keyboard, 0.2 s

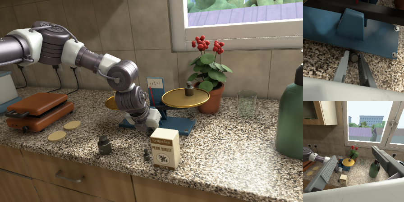R 33 -84 330, 25 7 96, 93 -28 -23, 104. L -43 445 758, 23 83 50, 91 0 -41, 25. Camera 457, -4 39 92, 99 11 0

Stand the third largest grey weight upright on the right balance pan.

L> a3 r18 s8 x9
